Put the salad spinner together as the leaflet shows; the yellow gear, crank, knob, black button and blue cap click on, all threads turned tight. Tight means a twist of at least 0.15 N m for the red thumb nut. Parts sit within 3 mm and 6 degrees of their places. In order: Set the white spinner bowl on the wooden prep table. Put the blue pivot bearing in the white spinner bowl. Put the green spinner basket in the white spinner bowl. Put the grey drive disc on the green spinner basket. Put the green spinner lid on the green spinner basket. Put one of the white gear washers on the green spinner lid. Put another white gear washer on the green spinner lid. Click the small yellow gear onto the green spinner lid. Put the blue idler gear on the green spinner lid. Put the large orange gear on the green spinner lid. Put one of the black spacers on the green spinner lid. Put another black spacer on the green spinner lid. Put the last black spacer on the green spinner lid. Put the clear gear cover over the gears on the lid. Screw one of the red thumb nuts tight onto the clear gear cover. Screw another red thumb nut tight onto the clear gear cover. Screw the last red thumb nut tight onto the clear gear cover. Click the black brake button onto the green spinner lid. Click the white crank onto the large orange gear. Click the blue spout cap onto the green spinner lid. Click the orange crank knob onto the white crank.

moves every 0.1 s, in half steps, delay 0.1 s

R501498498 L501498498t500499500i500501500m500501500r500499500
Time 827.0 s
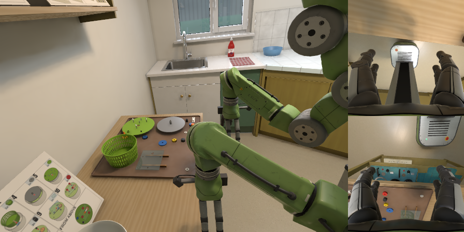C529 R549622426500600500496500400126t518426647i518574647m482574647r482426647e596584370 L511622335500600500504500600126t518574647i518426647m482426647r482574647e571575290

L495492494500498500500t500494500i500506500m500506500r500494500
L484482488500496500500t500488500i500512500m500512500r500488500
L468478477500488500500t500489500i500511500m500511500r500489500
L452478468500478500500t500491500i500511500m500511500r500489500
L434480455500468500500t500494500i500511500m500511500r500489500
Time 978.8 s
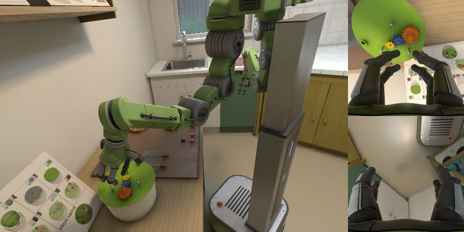C529 R619635572500600500429500430126t518426647i518574647m482574647r482426647e615598500 L437606363468594511465499406025t518521646i518480646m482480646r482521646e508577405

L462508628497506493500e488510558
L468514630499506492500e490514559
L474516629499506492500e491512557
L480518631497506493500e495514555
L485518630497504493500e497514555
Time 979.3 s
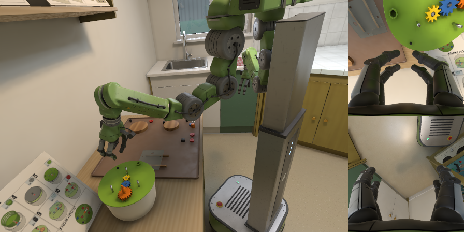C529 R619635572500600500429500430126t518426647i518574647m482574647r482426647e615598500 L427608396476597510461499408025t518521646i518480646m482480646r482521646e505580420

L493520633497504493500e499514553
L499522632499506492500e501512553
L507524631497506493500e504512550
L514526628497506493500e508510550
L521526628497506493500
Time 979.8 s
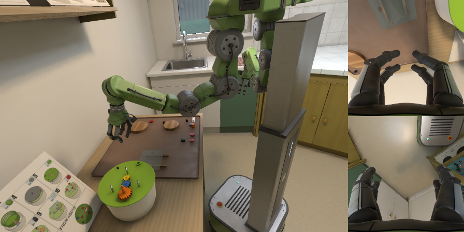C529 R619635572500600500429500430126t518426647i518574647m482574647r482426647e615598500 L424614430483598507457499410025t518521646i518480646m482480646r482521646e505584434

L526526628499506492500
L533530625499506492500
L540530622496506492500
L547530620496506492500
L551532618497504493500
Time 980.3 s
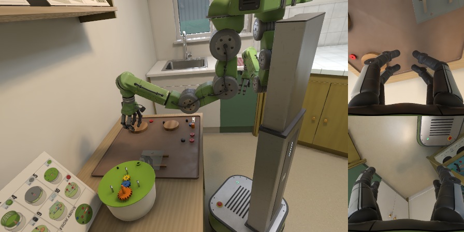C529 R619635572500600500429500430126t518426647i518574647m482574647r482426647e615598500 L431622463490599504452499412025t518521646i518479646m482480646r482521646e508587446

L556532614497504493500
L561534613497506493500
L567536610499506492500
L568538603499506492500
L565536591499504494500
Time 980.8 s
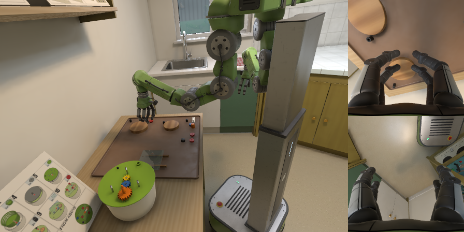C529 R619635572500600500429500430126t518426647i518574647m482574647r482426647e615598500 L446631493497600501448499414025t518521646i518479646m482480646r482521646e513590457

L560536578500502497500
L550532561
L537530544
L523522526
L512516511
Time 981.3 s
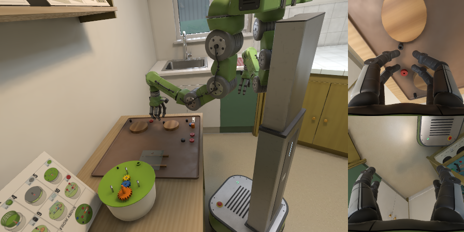C529 R619635572500600500429500430126t518426647i518574647m482574647r482426647e615598500 L460641513499600499447499415025t518521646i518479646m482480646r482521646e517594464

L505508504
hold
hold
hold
hold
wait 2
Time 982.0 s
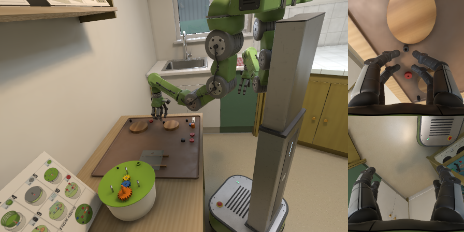C529 R619635572500600500429500430126t518426647i518574647m482574647r482426647e615598500 L461643514499600500447499415025t518521646i518479646m482480646r482521646e518595464

L501500496
L499500494
hold
L501498498
hold
L501500498
L501508498
L503518500501502498500
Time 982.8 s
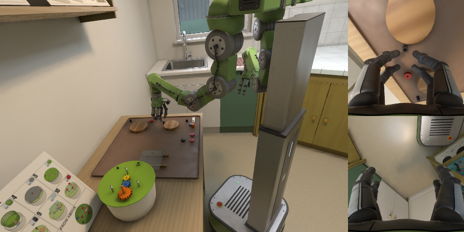C529 R619635572500600500429500430126t518426647i518574647m482574647r482426647e615598500 L461643514499600500447499415025t518521646i518479646m482480646r482521646e518595464

L503526502
L502530501
L502524501
L501516498
hold
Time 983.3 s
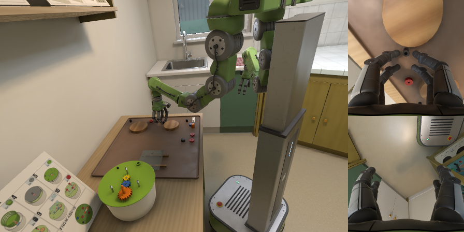C529 R619635572500600500429500430126t518426647i518574647m482574647r482426647e615598500 L461649515500600500446500416025t518521646i518479646m482480646r482521646e518596463

hold
hold
Lt500498500i500503500m500502500r500498500
L501500498t500496500i500505500m500504500r500496500
Lt500496500r500496500
Lt500496500i500505500m500504500r500496500
